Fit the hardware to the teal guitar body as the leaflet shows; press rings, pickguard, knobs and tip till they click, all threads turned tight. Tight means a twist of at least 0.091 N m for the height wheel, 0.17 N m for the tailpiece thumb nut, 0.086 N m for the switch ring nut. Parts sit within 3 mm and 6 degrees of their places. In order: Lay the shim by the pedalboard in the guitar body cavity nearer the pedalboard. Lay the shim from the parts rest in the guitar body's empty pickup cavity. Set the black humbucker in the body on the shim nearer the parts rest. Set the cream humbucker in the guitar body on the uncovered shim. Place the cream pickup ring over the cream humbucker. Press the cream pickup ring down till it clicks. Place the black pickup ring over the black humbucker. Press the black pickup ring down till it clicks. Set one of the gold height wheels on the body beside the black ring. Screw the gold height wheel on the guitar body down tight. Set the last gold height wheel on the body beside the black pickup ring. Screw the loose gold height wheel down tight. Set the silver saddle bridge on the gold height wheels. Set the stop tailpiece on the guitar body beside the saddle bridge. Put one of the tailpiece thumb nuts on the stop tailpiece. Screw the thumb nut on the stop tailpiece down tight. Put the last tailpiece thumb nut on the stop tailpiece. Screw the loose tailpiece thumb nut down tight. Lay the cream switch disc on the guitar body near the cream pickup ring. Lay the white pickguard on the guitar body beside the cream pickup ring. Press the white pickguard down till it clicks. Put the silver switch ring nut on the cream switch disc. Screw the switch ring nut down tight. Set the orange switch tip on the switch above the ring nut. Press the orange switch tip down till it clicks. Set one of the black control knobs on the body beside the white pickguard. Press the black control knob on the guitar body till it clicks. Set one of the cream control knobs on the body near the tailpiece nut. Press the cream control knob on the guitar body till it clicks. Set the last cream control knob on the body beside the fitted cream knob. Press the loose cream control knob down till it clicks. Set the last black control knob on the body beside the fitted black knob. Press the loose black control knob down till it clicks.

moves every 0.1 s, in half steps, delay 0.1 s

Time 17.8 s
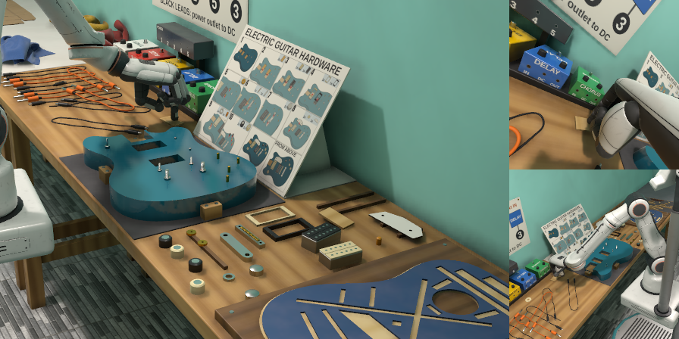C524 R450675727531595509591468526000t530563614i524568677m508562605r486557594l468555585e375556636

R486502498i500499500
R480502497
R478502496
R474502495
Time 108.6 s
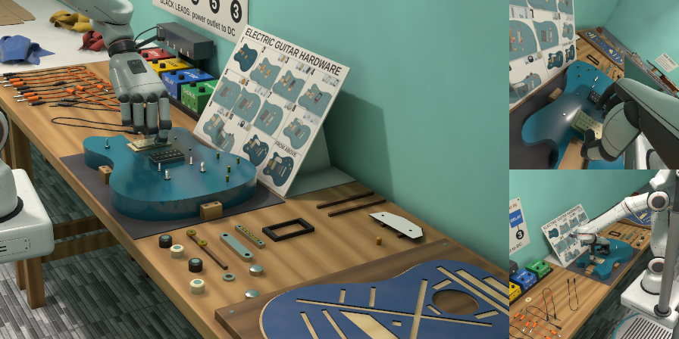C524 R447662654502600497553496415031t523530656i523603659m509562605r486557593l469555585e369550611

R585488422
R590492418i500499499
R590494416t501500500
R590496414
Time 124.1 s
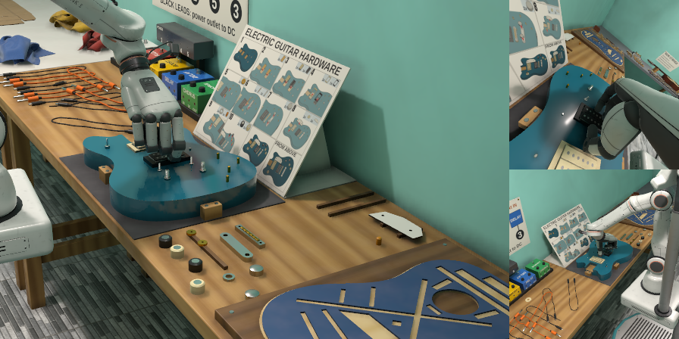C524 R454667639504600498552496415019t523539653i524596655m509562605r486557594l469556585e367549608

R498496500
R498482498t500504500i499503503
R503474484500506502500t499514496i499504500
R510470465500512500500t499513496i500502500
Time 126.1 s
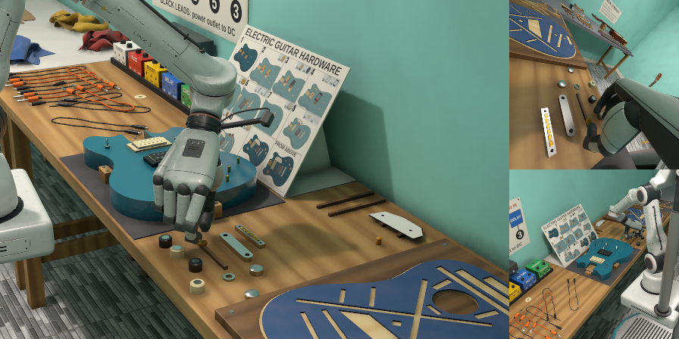C524 R477675566498600493476493403012t524542655i525591657m509561606r486557594l470556585e397556605

Rt501509497i502490496m500500497r500500498l500500498
R498500500t500501500i500498500m500501500r499500500l500499500
Rt500502499i500497499m500501500r499500500
Rt500498502i499503502m500500502r500500501l500500501
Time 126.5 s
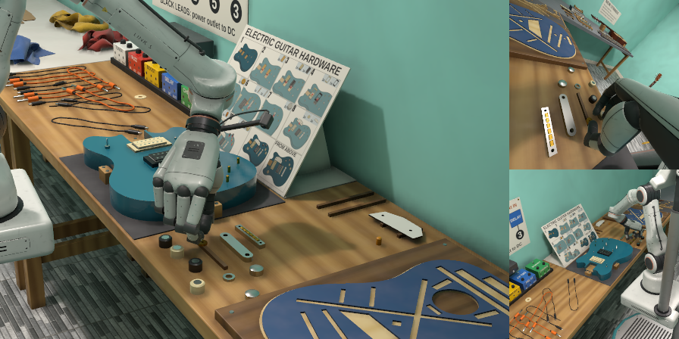C524 R477675566498600492476492403006t525547654i526586656m509562604r486557593l470555584e396555605

R500502500t500499501m500500501
R502506500
R502508500
R502510500
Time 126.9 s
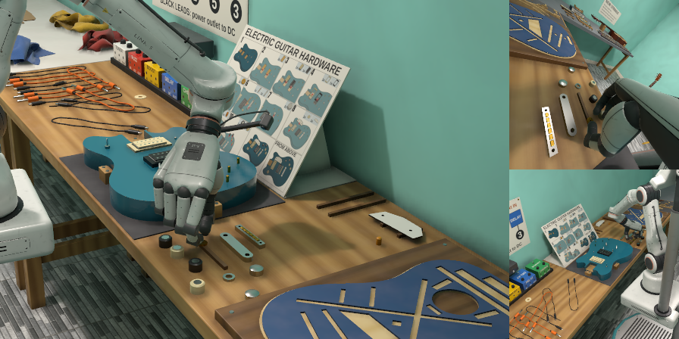C524 R478676566498600492476492403008t525546655i525588657m509562606r486557594l470555585e398556605

R502510500
R502510500
R502510500
R500510498
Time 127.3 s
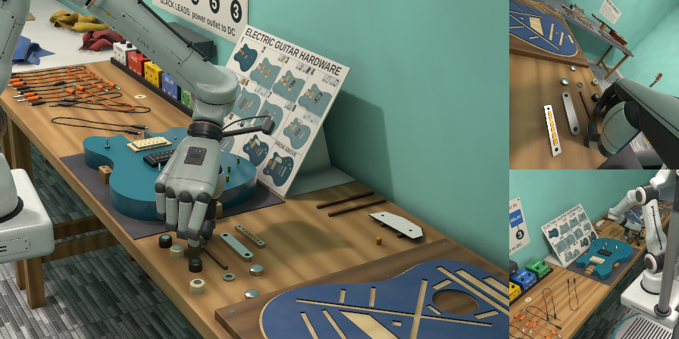C524 R478679566498600492476492403008t525546655i525588657m509562606r486557594l470555585e399557605

R500510498
R498510500
R498510502
R498498500
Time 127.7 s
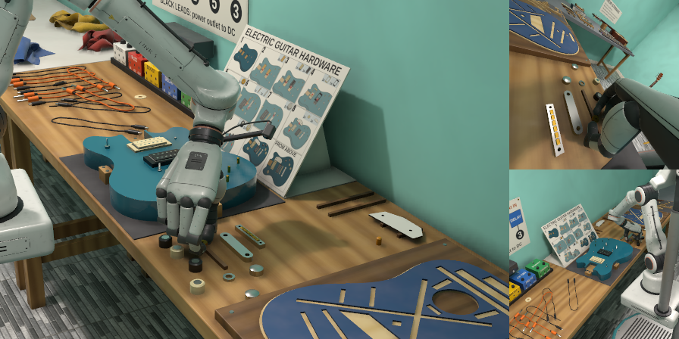C524 R479681566499600492476492403007t525546654i525588657m509562606r486557594l470555585e400557605

hold
hold
hold
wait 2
R498490502500500502500
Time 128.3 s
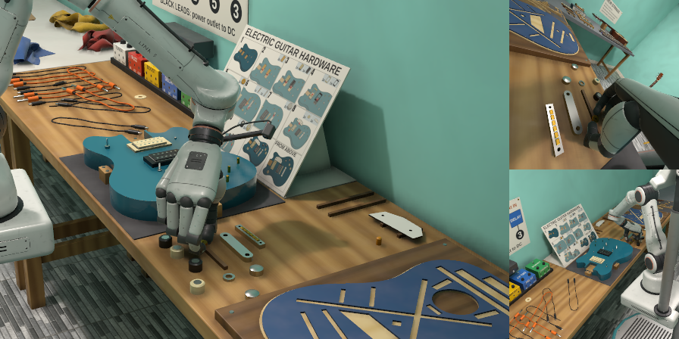C524 R479680566499600492476492403008t525546654i525588657m509562606r486557594l470555585e400557605

R498484502t499499501
R498486500
hold
Rt501501500
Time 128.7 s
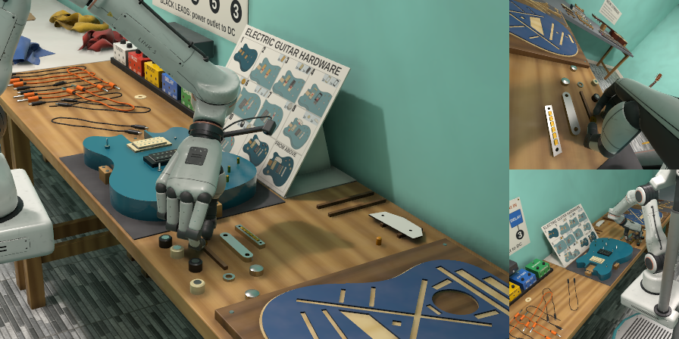C524 R478678566498600492476492403009t524545655i525588657m509562606r486557594l470555585e399557605

Rt500504499i500497500
Rt500506499i500495500
Ri500495500
Ri500495500
Rt500502500i501494500
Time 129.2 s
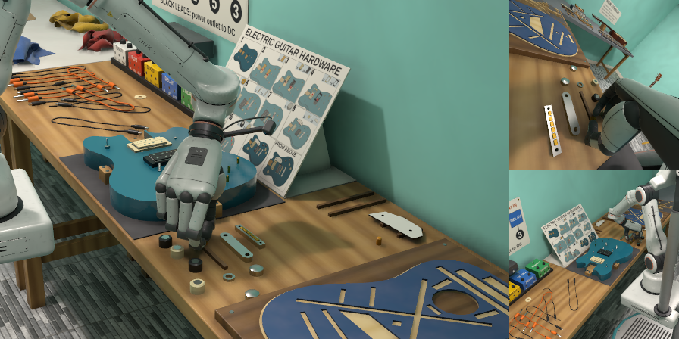C524 R478678566498600492476492403001t524550654i525583657m509562606r486557594l470555585e399557605

Rt500498500i500498499
Rt501500499i501498498m500500499r500500499l501500499
Rt501503498i501496497m500500496r500500496l501500496
Rt501505498m500499495
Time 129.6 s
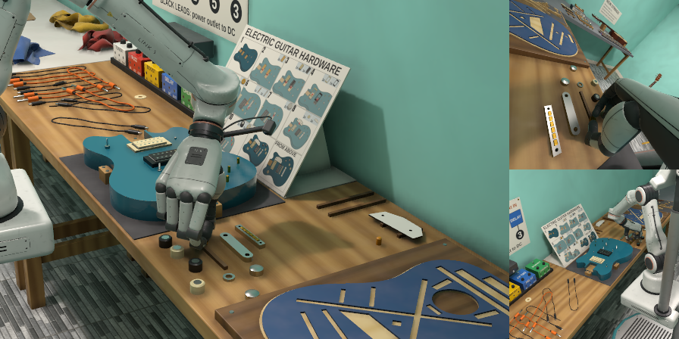C524 R478678566498600492476492403001t524549655i526581656m509562605r486557593l470555584e399557605

Rt500506498i500496498m500500495r500500496l501501496
Rm500500495r500500496l501501496
Rm500500496r500501496
Ri501495498m500500496r500501496l500501497
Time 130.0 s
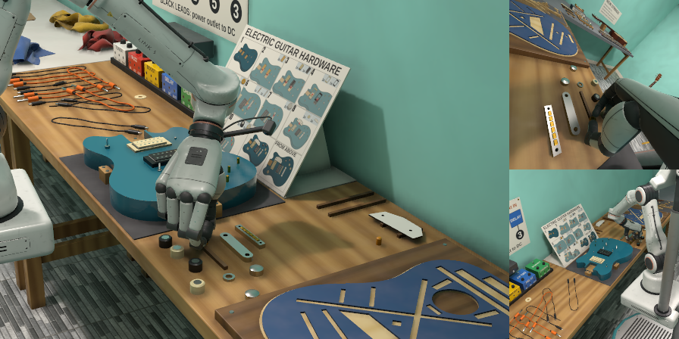C524 R478678566498600492476492403001t524549655i526581657m509562598r486557587l470557579e399557605

Rm500500496r500501496l500501497
R500494500m500500496r500501496l500501497
R500488500m500500496r500501496l500501497
R498484500
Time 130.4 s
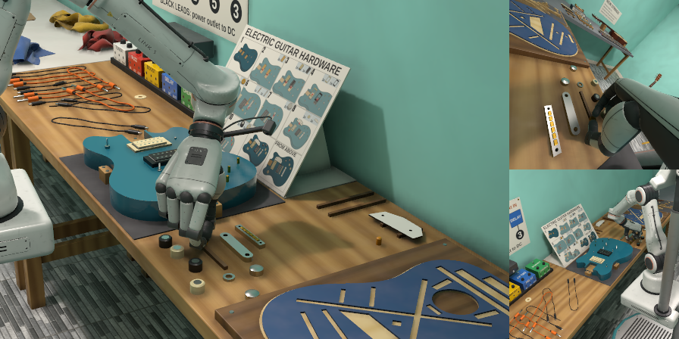C524 R478678566498600492476492403001t524550655i526582657m509562593r486558582l470558575e399556605

R498480502m500501497r499502498l500501498
R498472502500504500500
R497460508500510500500m500502498r499502499
R489442527500520500500
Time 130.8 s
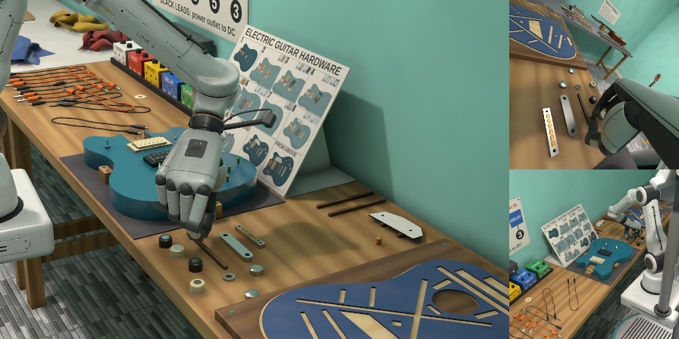C524 R478673566497600492474492404001t524550655i526582657m509563589r486560580l469559572e396555605

R478432553500532500500
R465442581500542500500
R456462602502548502500
R451478613502552502500
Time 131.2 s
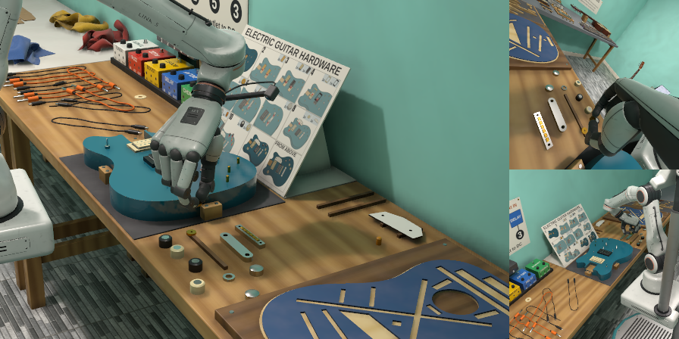C524 R473660579497600493451492413002t524550655i526582657m509564588r486560580l469559572e394555608

R451488615502554502500
R451496613502554502500
R451500615504554503500
R455504608504548503500
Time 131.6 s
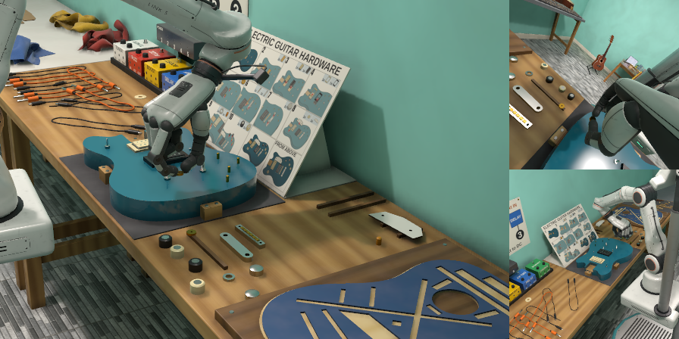C524 R462657603495600494421492439002t524550655i526582657m509564588r486560580l469559572e397556612

R456508598504544503500
R463512581504536501500
R473516560504528501500
R482518535504520501500
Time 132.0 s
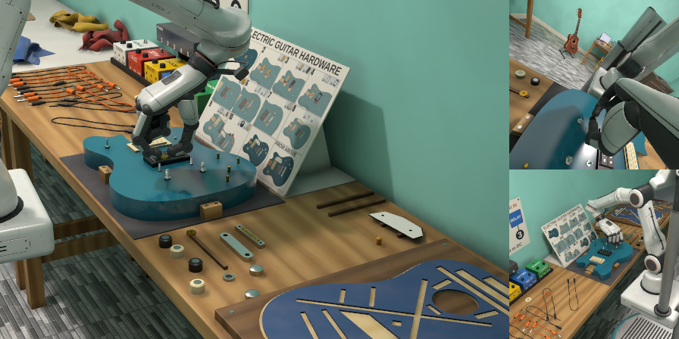C524 R454659623493600496407492465002t524550655i526582657m509564588r486560580l469559572e398557615

R491518517504512501500
R495510505504506501500
hold
R498498498
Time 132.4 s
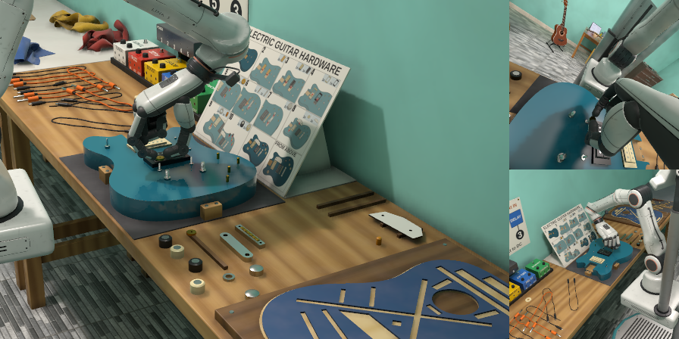C524 R452663627492600497404492472002t524550655i526582657m509564588r486560580l469559572e399557615

hold
R500500498
R499502494
R500504490
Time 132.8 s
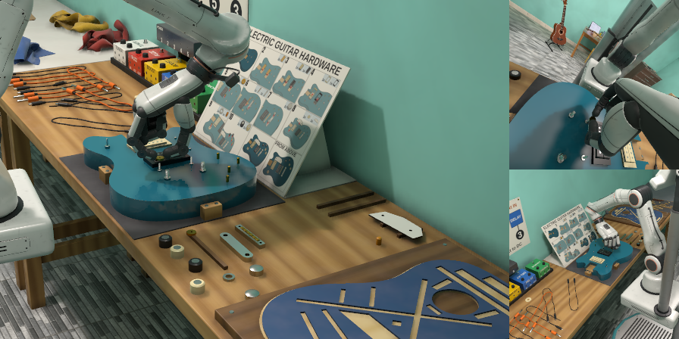C524 R452663627492600498404492472002t524550655i526582657m509564588r486560580l469559572e399557615

R499504492
hold
R498502498
R498502500
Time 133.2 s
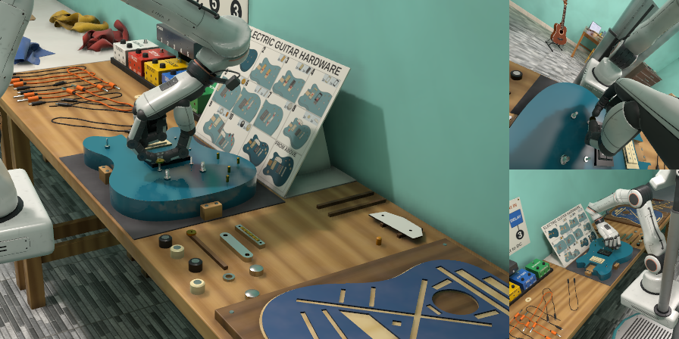C524 R452663625492600498404492472002t524550655i526582657m509564588r486560580l469559572e399557615

R500504500
R500504500
hold
hold
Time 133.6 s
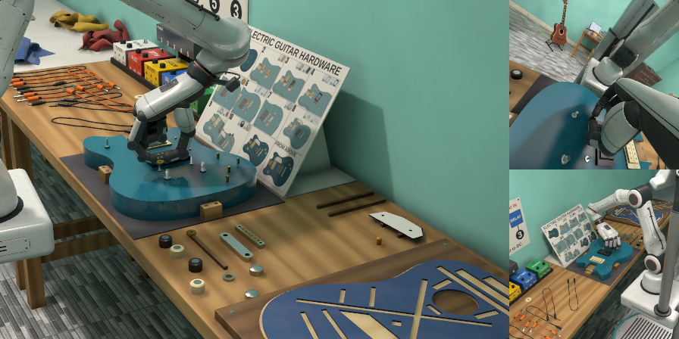C524 R452664625492600498404492472002t524550655i526582657m509564588r486560580l469559572e399557615

R498498498
R498496498
R498496500
hold
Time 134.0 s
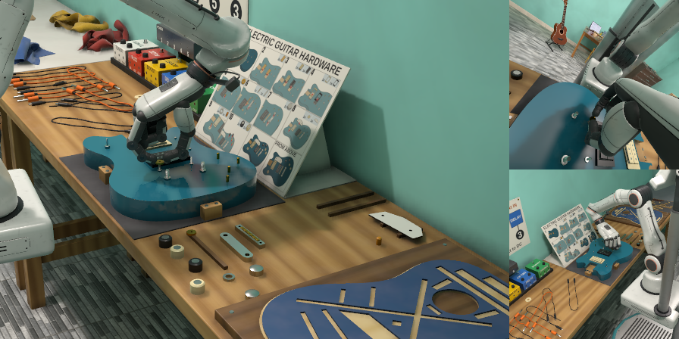C524 R452664625492600498404492472002t524550655i526582657m509564588r486560580l469559572e399557615

R500500502
R500502502
R498502500
R496502497
hold
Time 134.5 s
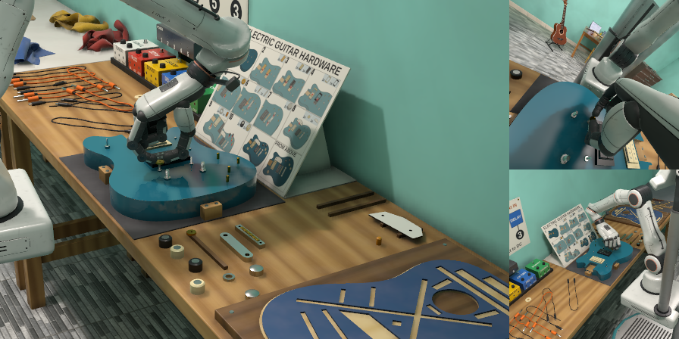C524 R452664626492600498404492472002t524550655i526582657m509564588r486560580l469559572e399557615

R498500498
R500498498
hold
R500500500
R500500500
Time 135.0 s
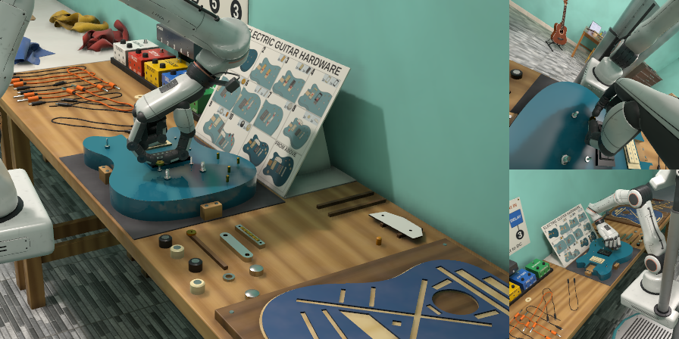C524 R452665625492600498404492472002t524550655i526582657m509564588r486560580l469559572e399557615

hold
R498500500
hold
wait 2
R498502498t501506497
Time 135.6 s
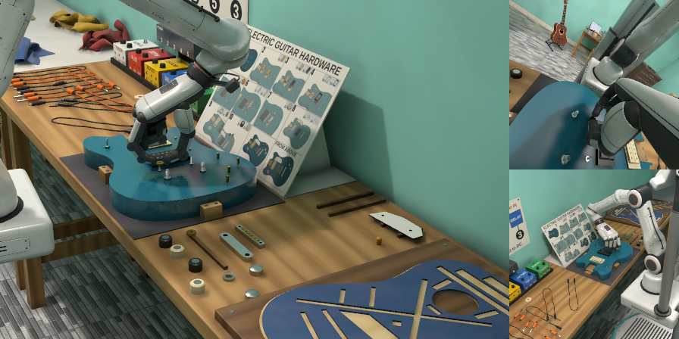C524 R452665626492600498404492472002t524550655i526582657m509564588r486560580l469559572e399557615

R498508498
R498512498
R500510500t501505498i501496498
Rt500502499i500498499
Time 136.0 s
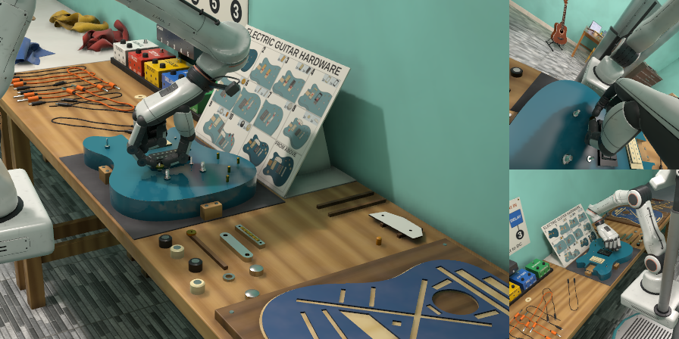C524 R452667626492600498404492472002t524550654i526582657m509564588r486560580l469559572e400558615

Rt500499500i500501500
Rt500498500i500501500
Rt500497500i500502500
R498500498t500497500i500503500
Ri499504500m500499505r500499502l501498503
